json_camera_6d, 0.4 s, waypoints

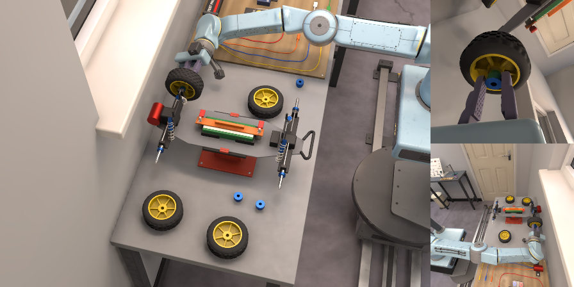R -68 -198 1538, -31 79 -53, 84 -3 -54, 24. Base. Camera 1301, -2 -55 -83
{"arm": {"position": [-0.068, -0.198, 1.538], "rotation": [0.442, 0.607, 0.660, 0.843, -0.030, -0.537], "gripper": 0.024}, "base": [0.000, 0.000, 0.000]}

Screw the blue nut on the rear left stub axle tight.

{"arm": {"position": [-0.077, -0.203, 1.534], "rotation": [0.899, 0.433, 0.064, 0.275, -0.443, -0.853], "gripper": 0.014}, "base": [0.000, 0.000, 0.000]}
